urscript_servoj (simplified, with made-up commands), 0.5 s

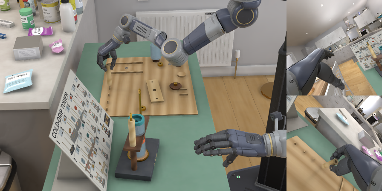R joints 60 60 61 57 -17 -75 -61, 202 -782 128, 0 0 -100, 64 -77 0, 13, tips 14 32 124, 24 59 125, 6 60 126, -10 43 56, -22 42 51. L joints 4 63 -36 38 107 -47 -67, 712 -67 289, 26 -68 -69, -43 56 -71, 96, tips 15 12 123, 21 -106 124, 4 -106 125, -13 -107 122, -28 -104 102. Torso joints 621. Base. Camera 1501 203 1013, -72 -44 -54, -50 86 -3
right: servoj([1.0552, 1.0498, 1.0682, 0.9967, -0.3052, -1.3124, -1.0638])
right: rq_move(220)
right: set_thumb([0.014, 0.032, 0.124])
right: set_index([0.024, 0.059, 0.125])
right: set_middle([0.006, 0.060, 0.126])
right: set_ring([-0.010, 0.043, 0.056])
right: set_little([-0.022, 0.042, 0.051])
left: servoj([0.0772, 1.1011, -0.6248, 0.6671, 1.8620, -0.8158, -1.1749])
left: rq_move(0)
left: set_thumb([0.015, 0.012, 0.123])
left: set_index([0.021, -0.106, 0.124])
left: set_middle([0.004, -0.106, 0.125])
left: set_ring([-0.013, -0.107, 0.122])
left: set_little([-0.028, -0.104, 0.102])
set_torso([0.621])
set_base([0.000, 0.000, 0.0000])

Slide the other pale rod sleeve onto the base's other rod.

right: servoj([1.0530, 1.0751, 1.0508, 1.0201, -0.3192, -1.3554, -1.0472])
right: rq_move(255)
right: set_thumb([0.014, 0.043, 0.121])
right: set_index([0.023, 0.053, 0.123])
right: set_middle([0.006, 0.054, 0.123])
right: set_ring([-0.010, 0.043, 0.055])
set_base([0.000, 0.000, 0.0003])
